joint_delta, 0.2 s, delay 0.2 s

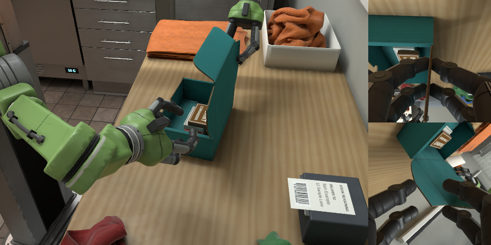R joints 31 8 35 60 121 -140 -85, 548 -224 177, 26 87 -42, -70 47 53, 30, tips 19 -22 147, 18 23 146, -18 23 146, -18 -23 147. L joints 11 20 49 29 87 -132 -135, 602 138 145, -3 -62 -78, 100 -3 -1, 0, tips 18 7 145, 18 -6 146, -18 -8 146, -18 5 146. Torso joints 832. Base. Camera 709 -727 613, -22 75 -63, 96 28 0

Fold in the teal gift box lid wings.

R472567453522390460305501t500501499i500500500m500500500r500501500 L500499501501500499500500t500477486i500533476m500534478r500467476 B500500500
